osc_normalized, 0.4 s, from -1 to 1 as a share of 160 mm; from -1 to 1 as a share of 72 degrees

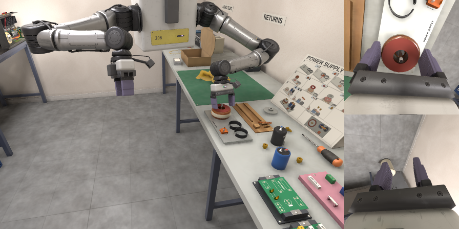R 485 -329 1110, 40 -9 -91, 90 23 37, 46. L 416 140 928, 39 -3 -92, -7 -100 0, 80. Base. Camera 1168 -435 1429, -79 32 -52, 38 92 0

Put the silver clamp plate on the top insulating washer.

[0.000, 0.000, 0.000, 0.000, 0.000, 0.000, 0.02, 0.060, 0.451, 0.196, -0.001, 0.003, 0.089, 0.14, 0.000, 0.000, 0.000]
